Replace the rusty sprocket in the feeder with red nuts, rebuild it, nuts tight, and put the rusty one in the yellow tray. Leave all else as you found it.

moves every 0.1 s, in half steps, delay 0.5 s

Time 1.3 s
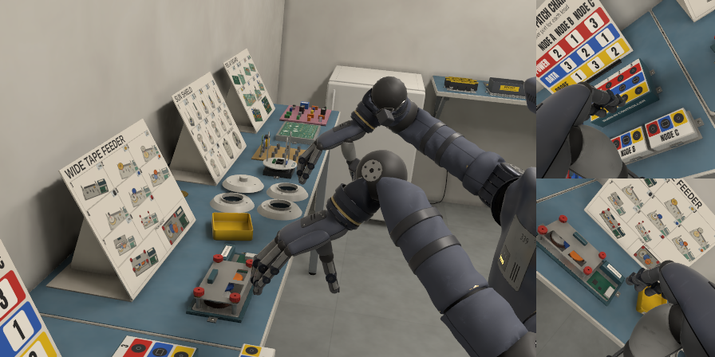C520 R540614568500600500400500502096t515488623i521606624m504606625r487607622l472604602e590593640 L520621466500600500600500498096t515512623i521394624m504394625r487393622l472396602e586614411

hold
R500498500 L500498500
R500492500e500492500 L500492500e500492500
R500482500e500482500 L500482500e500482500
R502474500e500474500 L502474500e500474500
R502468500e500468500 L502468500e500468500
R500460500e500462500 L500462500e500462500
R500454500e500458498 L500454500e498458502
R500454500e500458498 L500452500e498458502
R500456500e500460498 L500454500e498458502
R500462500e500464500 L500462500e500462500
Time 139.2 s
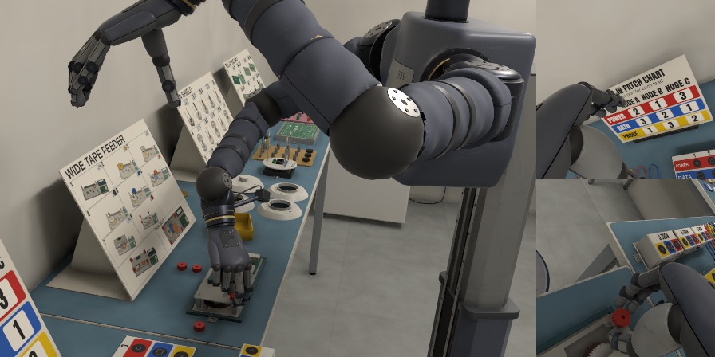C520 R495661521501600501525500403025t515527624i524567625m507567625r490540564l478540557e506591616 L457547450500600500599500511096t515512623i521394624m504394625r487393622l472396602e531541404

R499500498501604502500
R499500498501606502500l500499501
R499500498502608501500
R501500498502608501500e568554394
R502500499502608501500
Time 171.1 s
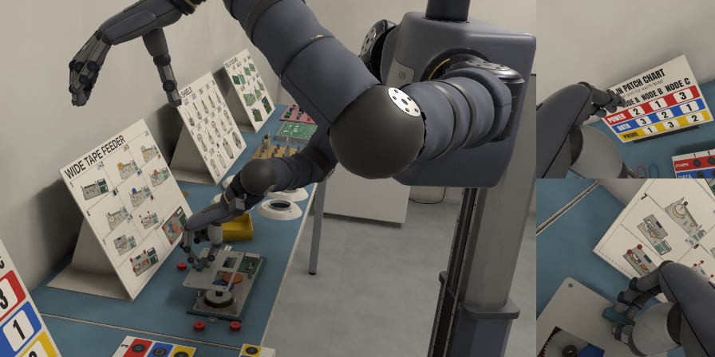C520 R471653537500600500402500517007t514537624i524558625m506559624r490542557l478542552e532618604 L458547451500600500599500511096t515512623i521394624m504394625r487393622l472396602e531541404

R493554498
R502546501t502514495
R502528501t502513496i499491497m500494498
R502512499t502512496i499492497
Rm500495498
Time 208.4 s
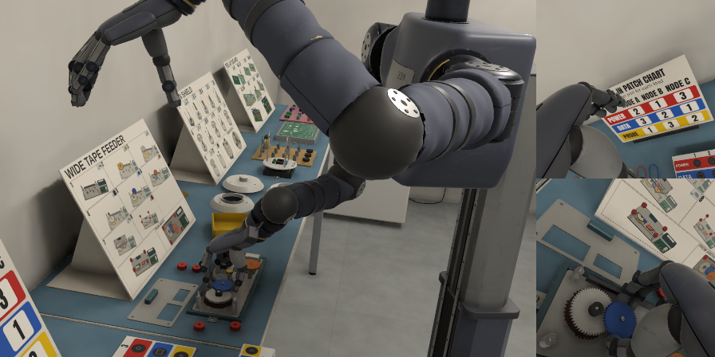C520 R487665539500600500406500534036t515521624i524572625m506572625r490540564l479540558e554625599 L458547450500600500599500511096t515512623i521394624m504394625r487393622l472396602e530541404

R498464509500496500500t501511497i499494498m500494498l500500498
R496456522500494500500t501509498i499495499m500496499r500501497l500501498
R490470553500494500500t501508499i499496499l500501498e494484552
R483490580500494500500t501510498i499495499e501476577
R482500584500494500500t501514497i499493498m500494498r499501499l500501499e508474579
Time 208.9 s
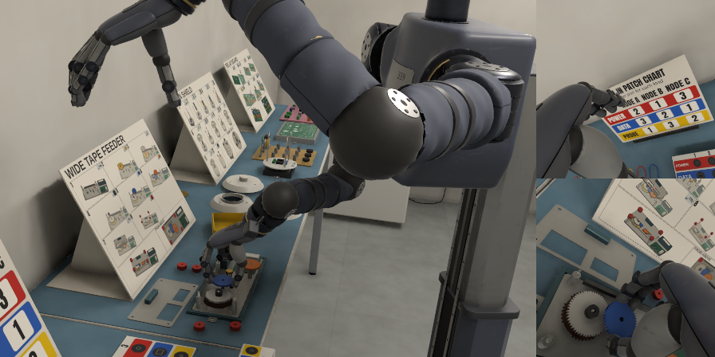C520 R487661539500600500406500533036t515521624i524571626m506572625r490540560l479540554e553625599 L458547450500600500599500511096t515512623i521394624m504394625r487393622l472396602e530541404

R487504572500494500500i499493499
R492512546t501515497i499492499m500492498r500501499l500501499
R497520520500498500500r500502499
R499514504
Rt501514497m500493498
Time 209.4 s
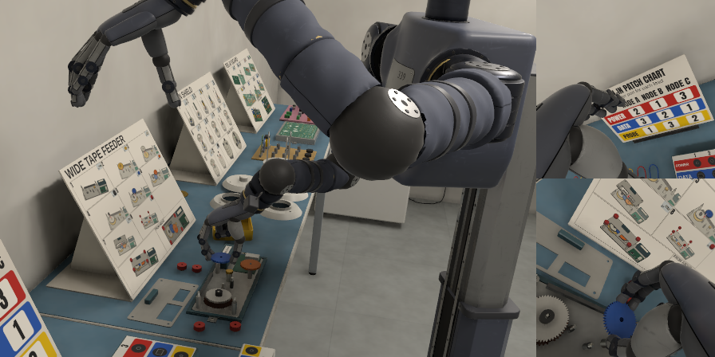C520 R484655554500600500404500528036t515521624i524571625m506572625r490541557l478541552e553621613 L458547451500600500599500511096t515512623i521394624m504394625r487393622l472396602e531541404

Rt501512498i499493498m500494498
R501500502t501511498
Rt501510499i499494499m500495499
R498502501t501511498
Rt501513498m500494499
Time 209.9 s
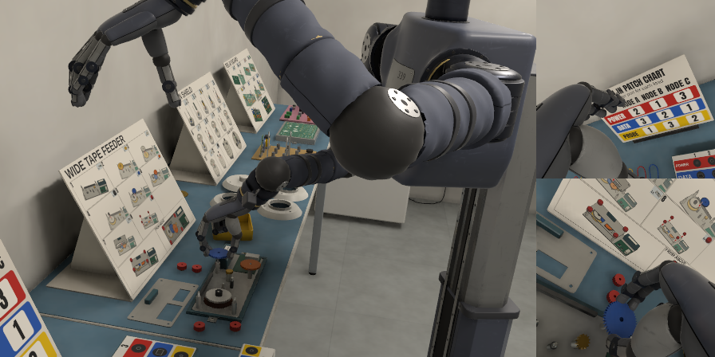C520 R483658560500600500403500526035t515521624i524571626m507571625r490543556l478542551e555618619 L458547450500600500599500511096t515512623i521394624m504394625r487393622l472396602e531541404

R498504499
R500506500t501511498m500495498
R500510500t501509498i500495499
R500514500t500508499i500496499m500496499
R502514499t500507499m500497499r500500501l500500501
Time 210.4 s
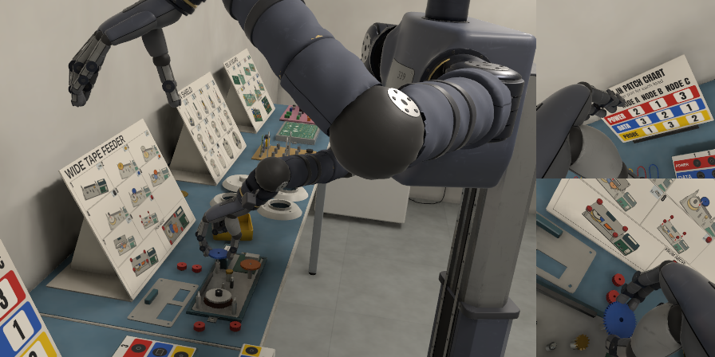C520 R483658560500600500403500526036t515520624i523571626m507571626r490543556l478542551e554618619 L458547450500600500599500511096t515512623i521394624m504394625r487393622l472396602e531541404

R502512499t500510499i499495499m500496499
R500508500t501511498
Rt501512498m500495499r500500499l501500500
Rt501510498
hold
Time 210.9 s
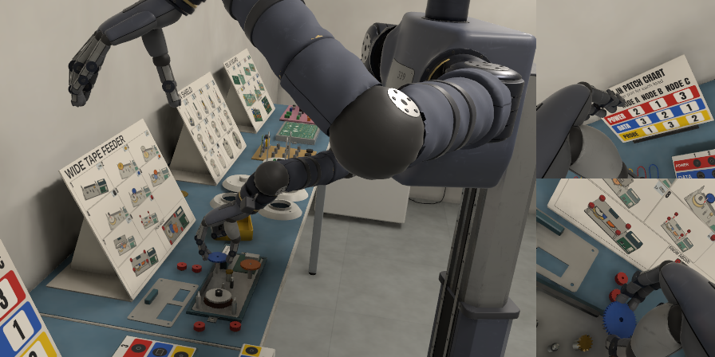C520 R483661560500600500403500526036t515520624i524571625m507571625r490543556l478542551e555619619 L458547451500600500599500511096t515512623i521394624m504394625r487393622l472396602e531541404

Rt501507499i500496499m500497499
R500500500t500503500i500499500m500499500
R500498500t500499500i500501500m500501500
Rt500498500i500502500m500502500
R500496500t500497500i500504500m500504500
R500490500t500496500i500505500m500505500
R500482500t500495500i500506500m500506500r500500503l500498504
R500470500r500499504l500499503
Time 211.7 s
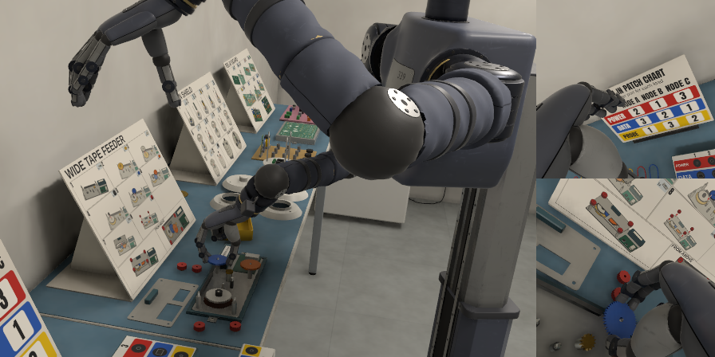C520 R483662560500600500403500526038t515519625i524572626m507572626r490543556l478542551e555619619 L458547450500600500599500511096t515512623i521394624m504394625r487393622l472396602e531541404

R501464502t500498500r500498507l501497504
R500476500l500499504
Rr500500503l500499504
Rr500500502
Rr500500502
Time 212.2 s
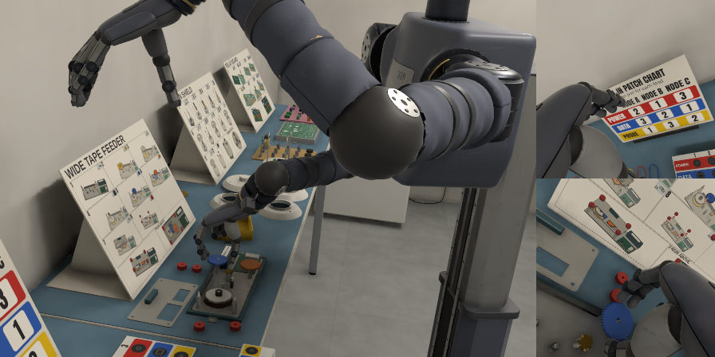C520 R483658560500600500403500526050t515514625i524579626m507579626r490542559l478541554e555619619 L458547450500600500599500511096t515512623i521394624m504394625r487393622l472396602e531541404

R499500498t500505500i500496500m500495500r500499502l501500501
R502500487500498500500t500512500i500488500m500487500
R504498470500496500500t500512500i500488500e487506483
R507498450500496500500t500511500i499494500m500494500
R509500435500496500500t500504500i499495500m500496500
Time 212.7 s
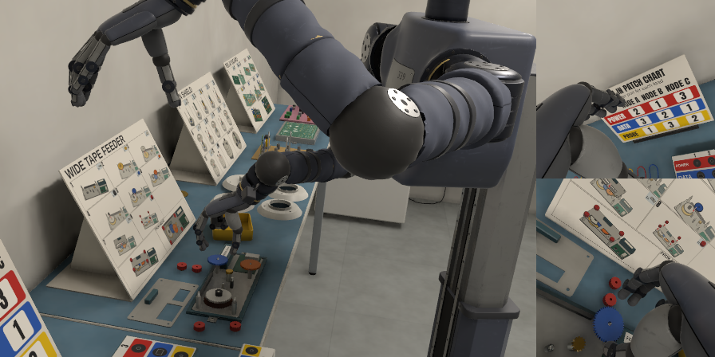C520 R483655560500600500403500526051t515513625i524579625m507580626r490541564l478539558e554619619 L458547450500600500599500511096t515512623i521394624m504394625r487393622l472396602e531541404

R508500419500494500500t500500499i500499500m500498500
R509502408500494500500t500505498i500495499m500495498
R509508416500494500500t500502500i500499500m500499500e481514435
R510516433e486508452
R506524461500496500500e497504474
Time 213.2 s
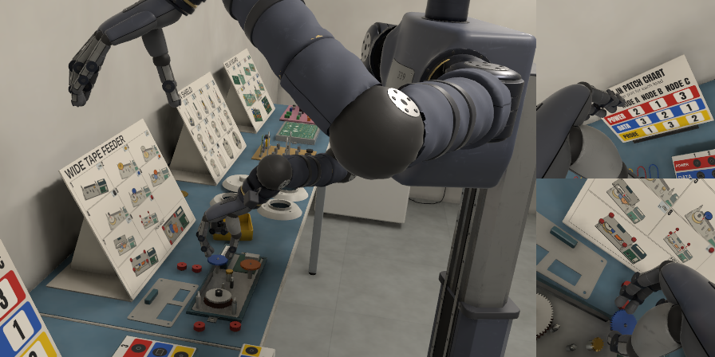C520 R484654550500600500403500523026t515527625i524568626m507568626r490540566l479539559e551621612 L458547451500600500599500511096t515512623i521394624m504394625r487393622l472396602e531541404

R502530487500496500500
R502528499
R501520502
R500516500
R500514500
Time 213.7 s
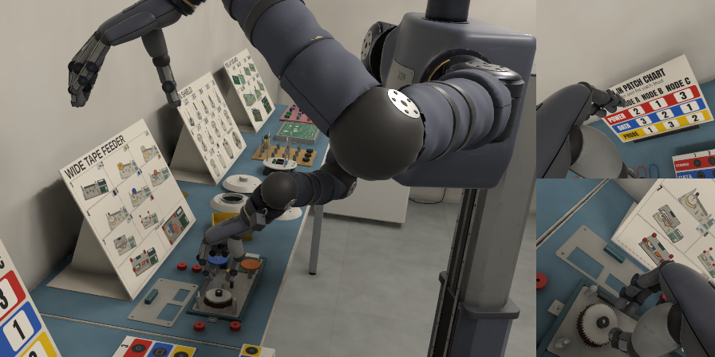C520 R486658530500600500402500519022t515529624i524565626m507565626r490540566l479539559e548625597 L457547450500600500599500511096t515512623i521394624m504394625r487393622l472396602e531541404

R500510500
hold
hold
hold
Rt500504500i500495500m500495500
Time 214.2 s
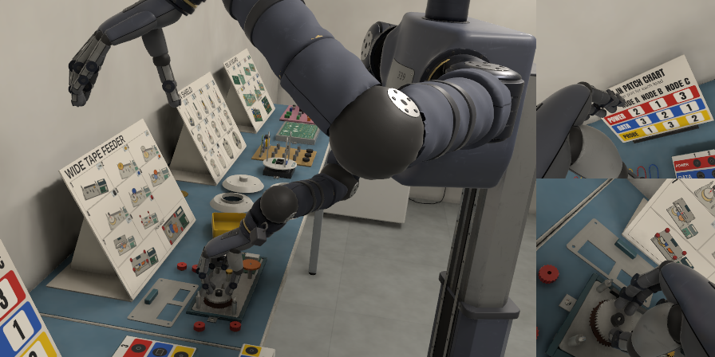C520 R486664530500600500402500518022t515528625i523565626m507565626r490540566l479539559e549625597 L458547450500600500599500511096t515512623i521394624m504394625r487393622l472396602e531541404

Rt500505500i500494500m500494500
Ri500494500
R501504502t500506500i500495500m500500499
Rt500503499i500498499m500498499
Rt500508497i500496498m499495498r500500498l500500499
Rt501510497i499495498m499493498r500500497l500500497
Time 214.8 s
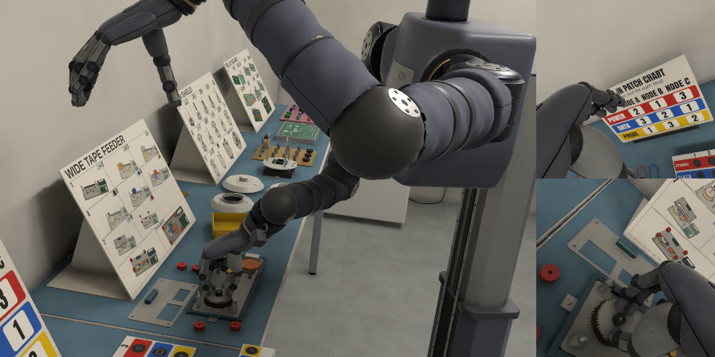C520 R486663530500600500402500518017t515530625i524562626m507562626r490540566l479539559e549625597 L458547450500600500599500511096t515512623i521394624m504394625r487393622l472396602e531541404

hold
Rt501508498i499495499r500500497
Rr500500497l501501498
R501502502l501501498
R501496502r500500497l501501498
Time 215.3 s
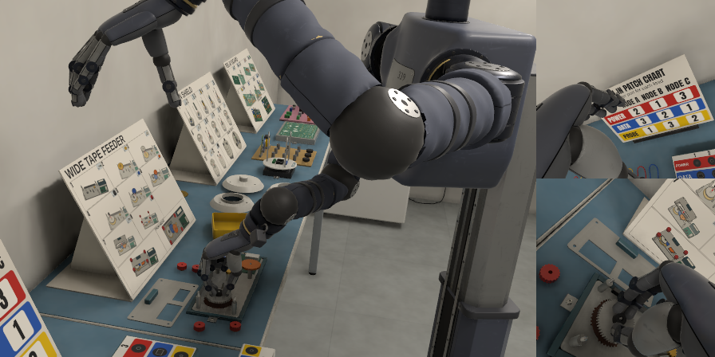C520 R486664530500600500402500518008t515536624i524558625m506559625r490540564l479539558e549625597 L458547450500600500599500511096t515512623i521394624m504394625r487393622l472396602e531541404

R501488502l500500498
R502482506r500501497l500500498
R506482515500498500500
R513486532l500501498
R519492545
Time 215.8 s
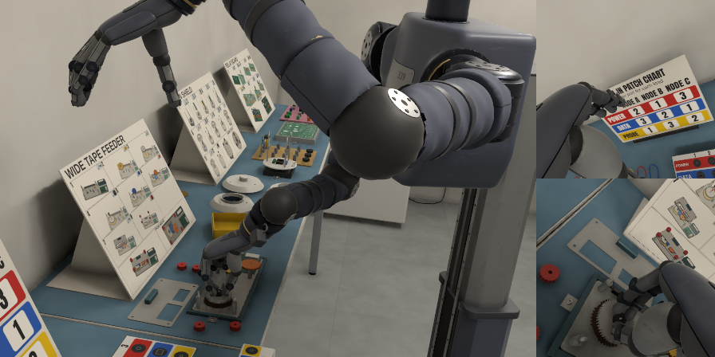C520 R486663530500600500402500518007t515536624i524558625m506558625r490540560l479540554e550625597 L458547450500600500599500511096t515512623i521394624m504394625r487393622l472396602e531541404

R521498552i499495498r499501499
R518500549e519488551
R515504537e513488540
R511506524r500501499l500501500e510492526
R505506511
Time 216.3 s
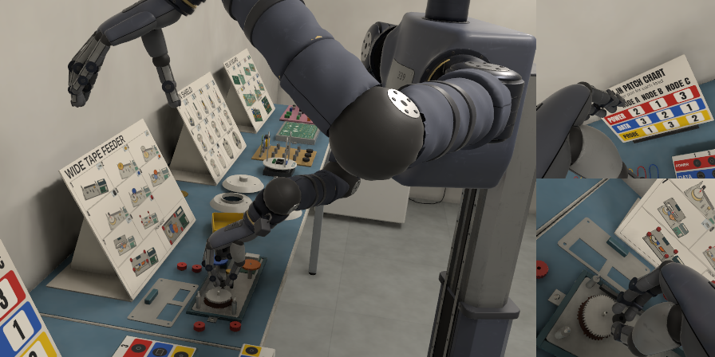C520 R489660536500600500401500517007t515536624i524558625m506558625r491541557l479541552e552624603 L458547450500600500599500511096t515512623i521394624m504394625r487393622l472396602e531541404

R501502502
hold
hold
R500500500
R500502500
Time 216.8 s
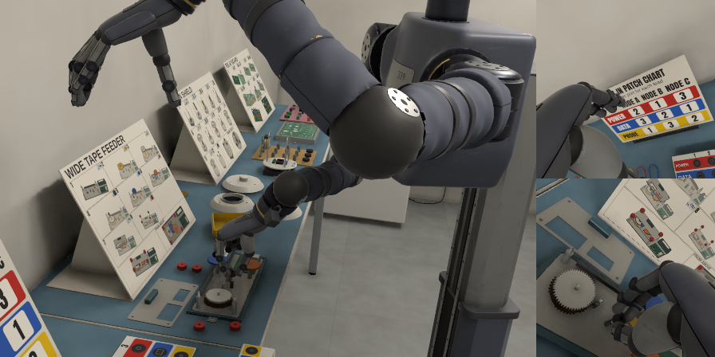C520 R492661545500600500401500517007t515536624i524558625m506558625r490542556l478542551e556622612 L458547451500600500599500511096t515512623i521394624m504394625r487393622l472396602e531541404

R499504498
R499508498
R500512500
R502516501
R502512501
R500504500
hold
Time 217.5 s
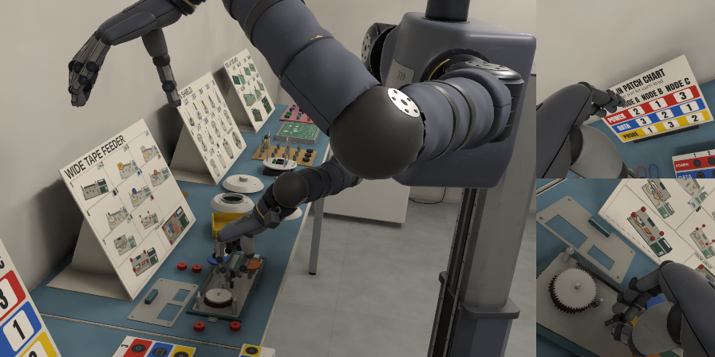C520 R492662545500600500401500517007t515536624i524558625m506558625r490542556l478542551e556622612 L458547450500600500599500511096t515512623i521394624m504394625r487393622l472396602e531541404

hold
R500500500t500504499i499497499m500498499
Rt500501500i500500501m500499500
R500498500t500499500i500502500m500502500
R500496500t500497500i500503500m500503500
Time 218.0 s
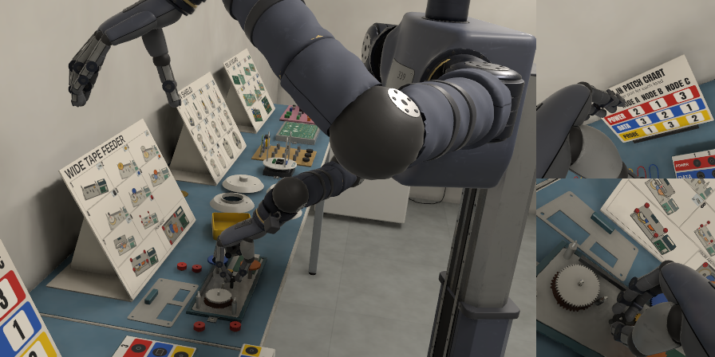C520 R492664545500600500401500517007t515536624i524557625m506557624r490542556l478542551e556622612 L458547450500600500599500511096t515512623i521394624m504394625r487393622l472396602e531541404

R500488500t500496500i500504500m500504500
R500478500t500495500i500506500m500506500r500499502l500499501
R500464500r500497503l501498505
R500456500r500498506l500499503
R500468500m500501501r500499504l501498506
Rt500499500r500500503
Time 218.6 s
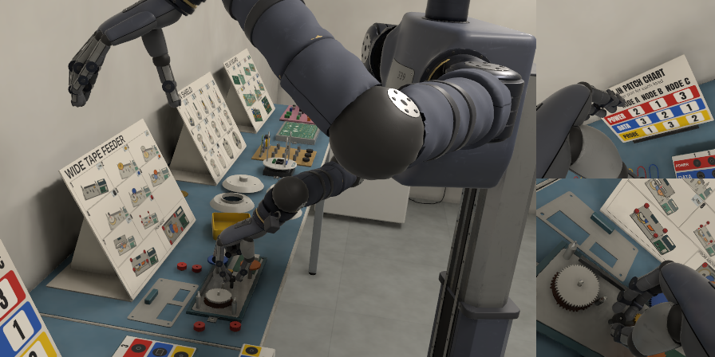C520 R492663545500600500401500517012t515533624i524560625m506560624r490542556l478542551e556622612 L458547451500600500599500511096t515512623i521394624m504394625r487393622l472396602e531541404

Rr500500502
Rr500500502l500500502
Rr500500502
Rt500495501i499506501m500497497
Rt500483503i497519503m499485486r500500502
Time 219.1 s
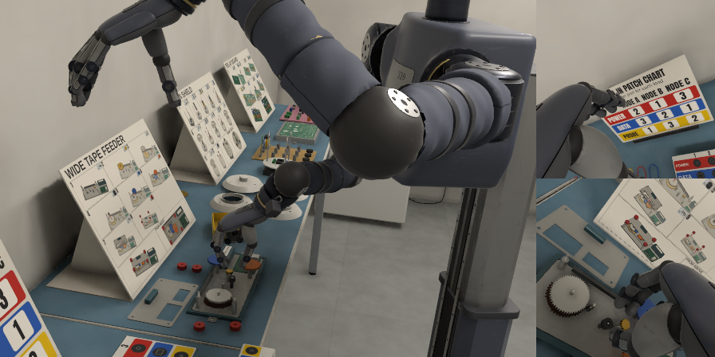C520 R492655545500600500401500517021t515529624i524565625m506565625r490540562l479540556e555622611 L458547450500600500599500511096t515512623i521394624m504394625r487393622l472396602e531541404

Rt500470501i494532501m499479468
Rt500466498i495533497m501483456
Rt501474496i494521495m501492468
Rm501500482
Rm500501493
Rm500501496
